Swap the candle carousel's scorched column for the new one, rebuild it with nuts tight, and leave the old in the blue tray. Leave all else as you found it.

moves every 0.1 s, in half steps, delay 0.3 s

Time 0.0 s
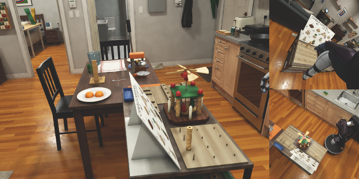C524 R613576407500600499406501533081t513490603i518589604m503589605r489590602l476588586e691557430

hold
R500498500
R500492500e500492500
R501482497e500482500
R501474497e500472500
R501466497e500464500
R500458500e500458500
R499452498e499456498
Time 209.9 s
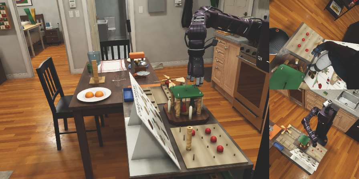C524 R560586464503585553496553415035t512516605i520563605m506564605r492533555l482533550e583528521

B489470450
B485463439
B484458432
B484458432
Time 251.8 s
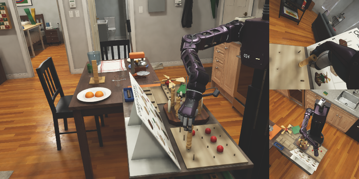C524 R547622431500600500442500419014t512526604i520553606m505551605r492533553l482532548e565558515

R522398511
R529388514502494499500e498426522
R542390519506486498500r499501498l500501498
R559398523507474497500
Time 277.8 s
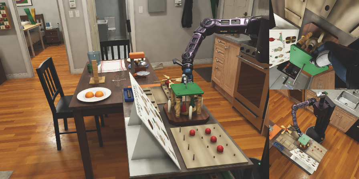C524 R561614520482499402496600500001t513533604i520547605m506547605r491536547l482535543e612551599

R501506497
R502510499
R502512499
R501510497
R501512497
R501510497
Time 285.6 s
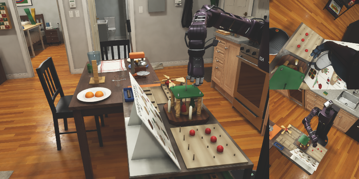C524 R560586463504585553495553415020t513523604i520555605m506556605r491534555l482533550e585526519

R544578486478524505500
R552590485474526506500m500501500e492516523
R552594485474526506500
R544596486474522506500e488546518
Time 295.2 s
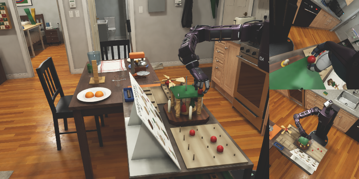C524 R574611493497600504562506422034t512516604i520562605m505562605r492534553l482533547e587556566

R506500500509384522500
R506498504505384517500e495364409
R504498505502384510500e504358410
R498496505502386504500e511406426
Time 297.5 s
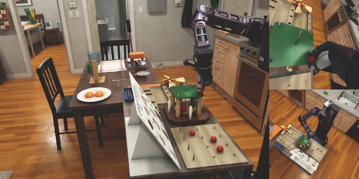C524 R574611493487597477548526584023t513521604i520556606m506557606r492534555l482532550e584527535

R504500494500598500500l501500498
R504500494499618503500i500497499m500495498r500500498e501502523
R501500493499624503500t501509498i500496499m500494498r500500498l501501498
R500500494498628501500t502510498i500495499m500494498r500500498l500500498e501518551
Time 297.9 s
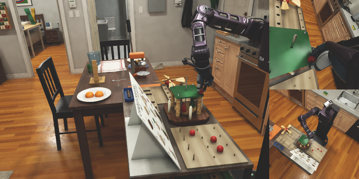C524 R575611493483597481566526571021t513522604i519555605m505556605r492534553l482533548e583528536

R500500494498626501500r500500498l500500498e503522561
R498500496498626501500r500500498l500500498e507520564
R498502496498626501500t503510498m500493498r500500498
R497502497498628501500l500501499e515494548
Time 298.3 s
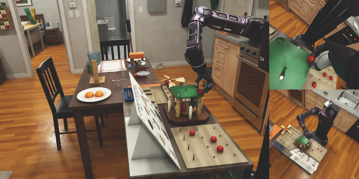C524 R575611492474596501596526497020t512523604i520555605m505555605r492534551l483533546e583529542

R497500497498626501500e518482538
R497502497498622501500r499501499
R497502499498614501500
R498502501500606500500e522410443
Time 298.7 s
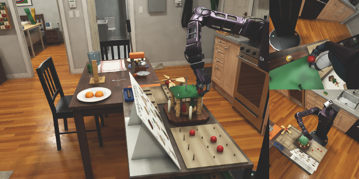C524 R574611492486596523550526417020t512523604i520555605m505555606r492534549l482534544e585530553

R500500500500590500500e522420433
R501500502500576500500e515454457
R501502502500568500500t503508498i499496499m499495498r500501499l500501499e501498502
R501502502500578500500t504510497i499495499e487542542
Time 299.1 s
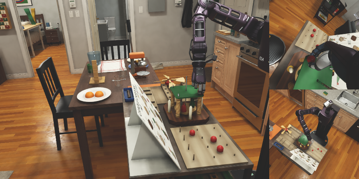C524 R574611492504597526485526405020t512523604i520555605m505555606r491535548l482534544e589518550

R501502502501598502500e478582563
R499500503499618503500r500501499e476588548
R499500503499626503500i499495498
R501500502501626502500e483522468
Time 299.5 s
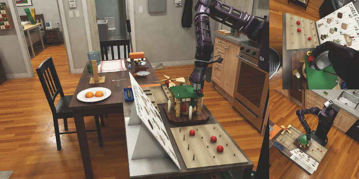C524 R574611492517596520439527426020t512523604i520555605m505555605r491535547l482535543e590516549

R503500501501626502500e486498445
R503500501500628500500e492480432
R503500501500626500500e497474428
R504500500502626499500e501474428
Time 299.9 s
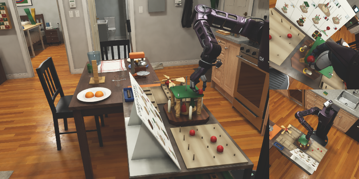C524 R574611493526596497404526507019t513523604i520555605m504554605r492536547l482535543e586528552

R504500500503626501500
R506502500502618499500e510470433
R506502500502598499500e539426394
R502500499503572501500e548422390
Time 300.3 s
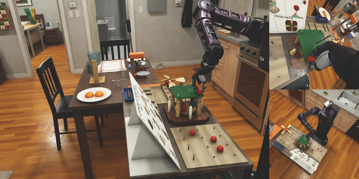C524 R574611493515596478445527579019t513523604i520555605m504554605r492536547l482535543e585523539

R499498498501538502500t502511497m501498499e531458433
R497500499
hold
hold
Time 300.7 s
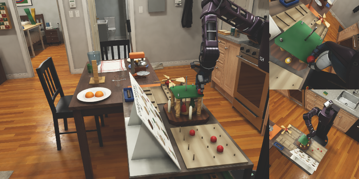C524 R575611493501597474498526597019t513522604i520554604m504553605r492536547l482535543e591512522

R497500499502484499500t502509498i499496499e497504508
R497500499502464499500t501503500i500499500m500499500e492510523
R497502499500430500500t500499500i500501500m500501500e480524551
R495502498500400500500t500497500i500503500m500503500e470540581
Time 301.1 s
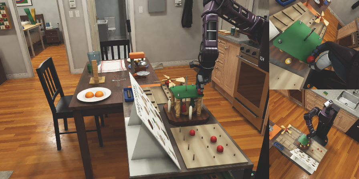C524 R575611493499596474502526596019t513523604i520555605m505554605r492536547l482535543e592511519

R496502495500384500500t499495500i500505500m500505500e468556597
R496500495500380500500e481548586
R498498494500380500500m500504500
R501498493500380500500t500499500i500502500m500503500r500500501l500499501e500520565
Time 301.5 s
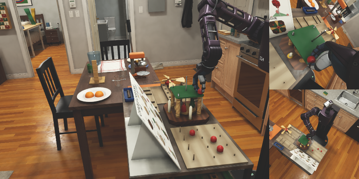C524 R574611493511596476462526589023t513521604i520556605m505556605r492536547l482535543e588515529

R503498492501380502500r500498505l500498504e500532575
R501500493500384500500m500502500r500499504l500499503
R502500495500384500500t500499500i500501500m500501500r500498504l501499505e509522559
R502500495500382500500r500499504e510524556
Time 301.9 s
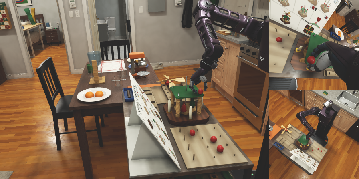C524 R574611493526596495406527521031t513517604i520561605m505561605r492536547l482534543e586522544

R504500494500382500500r500499504l500499503
R505500496500382500500r500501503
R505498496500384500500r500500502l500500501
R505498496500388500500r500500501e496542523
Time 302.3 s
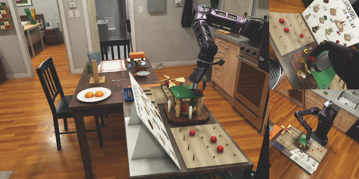C524 R574611493522596515421526445033t512516604i520562605m505562605r492533553l482533548e587528556

R505500496500388500500e491572525
R506502500502384499500l500500501
R504500500500382500500
R506500498500380500500
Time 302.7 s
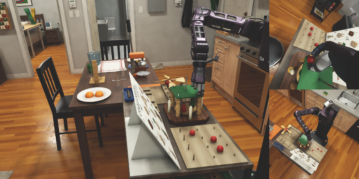C524 R574611492507597525475526407033t512516604i520562605m505562605r492534555l482533549e588531560

R506500500500382500500e484524466
R507500501503380501500e484504455
R505498502501380502500e486476443
R503500501502380499500e490450433
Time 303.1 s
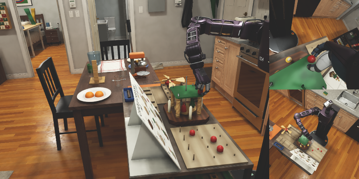C524 R574611492484597520559526424034t512516604i520562605m505562605r492534556l482533550e585543560

R501498502502382499500e495440429
R501498502502382499500e501442433
R502498504500382500500e505450442
R500500504500382500500e505464455
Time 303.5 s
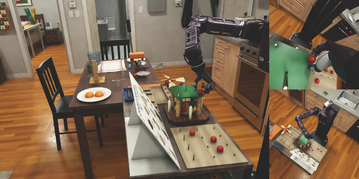C524 R574611493474597502596526493034t512516604i520562605m505562605r492534556l482533550e582539549

R499500503501396502500
R500500500503416501500
R502498499500448500500
R502500499500478500500
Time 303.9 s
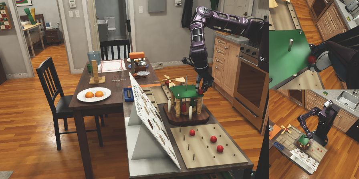C524 R574611493481597482571526565034t512516604i520562605m505562605r492534556l482533550e583529537

hold
hold
hold
hold
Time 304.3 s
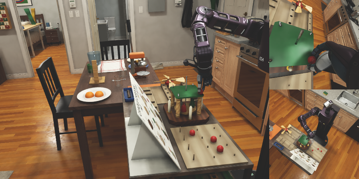C524 R574611493487596477547526584034t512516604i520562605m505562605r492534556l482533550e583529536

Rt500503500i500498500m500497500
Rt500504500i500496500m500495500
Rt500504500
Rt500504500i500496500m500495500
Rt500503500i500496500m500495500
Rt500503500m500495500
R501498497t500498500i500496500m500500499
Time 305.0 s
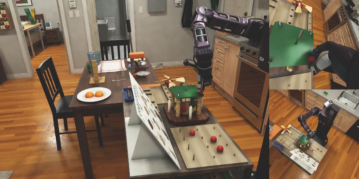C524 R574611493487596477547526584027t513519604i520559605m505558605r492534556l482533550e583529536

Ri500496500m500501499
R501498497500502500500t500504499i500499500m500497499e501494497
R503500497500518500500t501510498i499498499m500494499r500500498l501500498e500496496
R503500497500542500500t501512498i499497499m500493499
R504500494500576500500t501507499m500494498r500500497e499506509
R504500494500606500500t501508499m500494498l501500498
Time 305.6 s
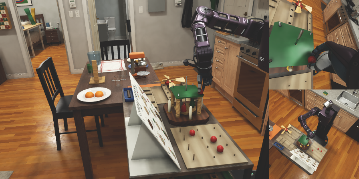C524 R574611493487597477548526584024t513520604i520555605m505557605r492534556l482533550e583529536

R502502495500622500500t502508498i499496499m500493497r500500498e502502525
R501502493498626501500t502510497i499495498r500500498l500500498
R500502494498626501500r500500498l500500498e504508546
R500502494498628501500r500500498e505520561
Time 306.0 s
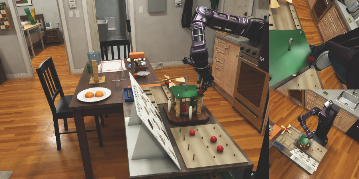C524 R575611493478597486581526552020t512523604i520555605m505555606r492534553l483533548e583529538

R498502494500626500500r500500498l500500498e508518562
R496500495500626500500
R497500497498628501500i500496499r500501498l500501498e516488545
R495502498499626503500e517486541
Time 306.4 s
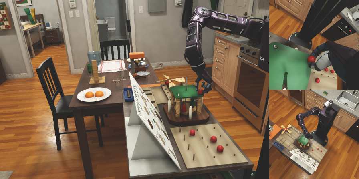C524 R575611492474597505594526480020t512523604i520555605m506555605r492533551l482533546e584531546

R495502498498620501500
R497502499498608501500e518436482
R498500501498598501500t502509498m499492497r499501499l500501499
R500500500500588500500
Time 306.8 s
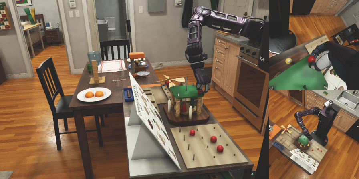C524 R574611492491596525535527410019t512523604i520555605m506555605r492534549l482534544e586530555

R500500500500580500500e513450454
R500502500500576500500t502508499m500494498r500501499e499504507
R501502502500594500500t503509498e481562555
R499502503498614501500t503510498e474600569
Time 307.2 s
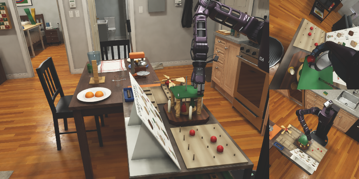C524 R574611492507597525475526407019t513523604i521555605m505555605r492535548l482534543e590515548

R500500504499624503500r500501500e476588536
R500500504499628503500
R501502502500628500500e485510457
R503502501500628500500e488488438
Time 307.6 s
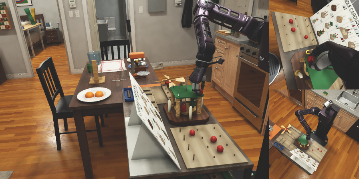C524 R574611492521596517426527438019t512523604i520554605m505555605r491536547l482535543e588523554

R504502500500628500500e495464420
R504502500502628499500e498470425
R504502500502628499500
R506502500502624499500e500490448
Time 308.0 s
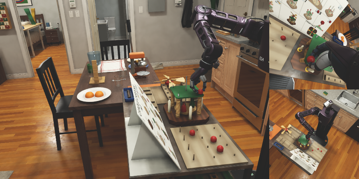C524 R574611493525596492408526528019t512523604i520554604m505554605r492536547l482535542e585528548

R508504499501610497500e528436404
R506502498502588499500e551408376
R501500497501554502500e541440410
R499500498501524502500
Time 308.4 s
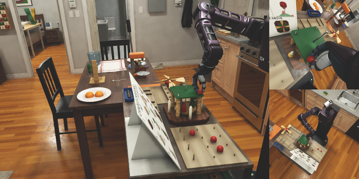C524 R574611493510596476463527589019t512523604i520554604m505554605r492536547l482535542e585524536

R497502499
hold
hold
R499502498499484498500t502506499i499499500m500497499
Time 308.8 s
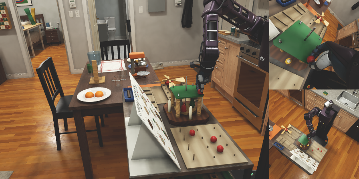C524 R575611493499597474502526597019t512523604i520554605m505554605r492536547l482535542e592511519

R499502498499464498500t500501500i500499500m500499500e490510523
R497502499501430497500t500498500i500502500m500502500e478526552
R497504497502400499500t499496500i501504500m500504500e468544580
R496502495500382500500t499495500i500507500m500508500r500500501l500500501e467560595
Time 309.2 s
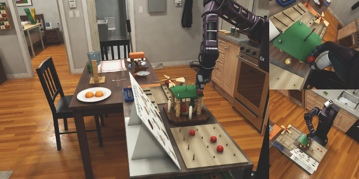C524 R575611493500597474499526597019t512523604i520554604m505554605r492536547l482535542e592511519

R498500494500380500500t500495500i500507500m500508500r500498503l500499504e480548588
R498498494500382500500t501497500i499504500m500505500r500497504l500499503
R501498493500382500500t501499500r500499504l501499505e500520565
R503500492500380500500r500500502e500532575
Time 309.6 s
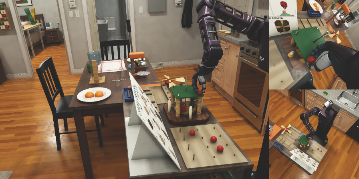C524 R574611493516597479444526579027t512519604i521558605m505558605r492536547l482535543e587518533

R502500495500382500500r500500502l501499503
R502500495500384500500i500500501r500500502l500499502e507530566
R502500495500382500500l500500501
R504500494500382500500r500500502l500500501
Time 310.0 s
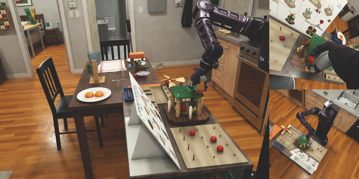C524 R574611493526596495406526521034t512516604i520562605m505563605r492534551l482533547e586524547

R504498494500382500500
R504498494500388500500e502510516
R505500496500390500500r500500501e496550528
R506500498500388500500e492574527
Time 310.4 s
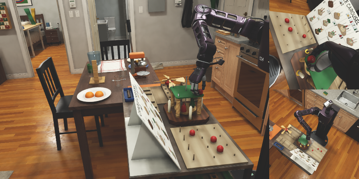C524 R574612493522596515421526444034t512516604i520562606m505563605r492534554l482533549e588528557

R504500500502384499500
R506500500502382499500
R507500497500378500500
R506500500500378500500e485524467
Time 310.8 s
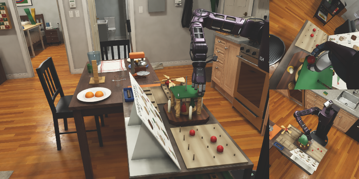C524 R574611492502597526493526404034t512516604i520562606m505563605r492534555l482533550e587535562

R505500502500380500500e485504457
R505500502501380502500e486476443
R503500501501380502500e489450431
R501498502503380501500e495440429
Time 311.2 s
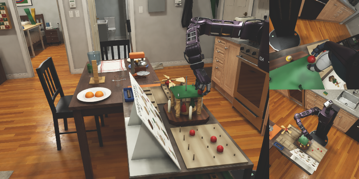C524 R574611492482597519567526430034t512516604i520562606m505563605r492534555l482533550e584544558

R501498502502382499500e500444431
R502498504502382499500e505448438
R500498504502384499500e505464455
R501498502502396499500
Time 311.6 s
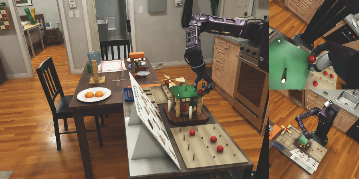C524 R574612493474597501596526493034t512516604i520562606m505563605r492534555l482533550e582536546

R500500500500416500500e501494487
R500500500500450500500
R502500499501478502500
hold
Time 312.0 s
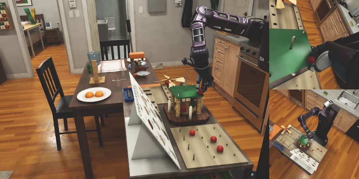C524 R574611493481597482571526566034t512516604i520562606m505563605r492534555l482533550e583529536

hold
R501498497500502500500
hold
hold
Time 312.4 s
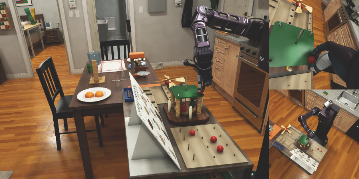C524 R575612493487597477547526584034t512516604i520562606m505563605r492534555l482533550e583528535

Rt500505500i500494500m500495500
hold
Ri500494499
Rt500504500i500493499m500495500
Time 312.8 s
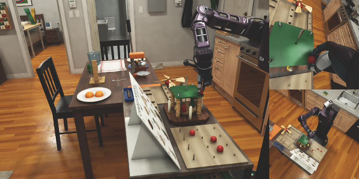C524 R574611493487597477548526584034t512516604i520562606m505563605r492534555l482533550e583528535

Rt500504500i500494500m500495500
Rt500499500i500501500
Rt500502499i500499499m500500499
Rt501508498i499497498m500498498r500500499l500500499
R501500497500508500500t501510498i499495499r500500497l501500498
R503500497500530500500t501508498m500497499
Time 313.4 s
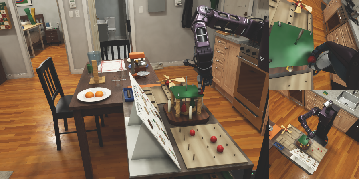C524 R575611493487597477548526584023t513520605i520556606m505556606r492534555l482533550e583528535

R503500497500560500500l501500498e499504507
R505500496500592500500r500500498l500500498
R504500494500614500500r500500498l500500498e500504522
R504502494498624501500t502508498i499495498m500496499r500500498l500500498e503500529
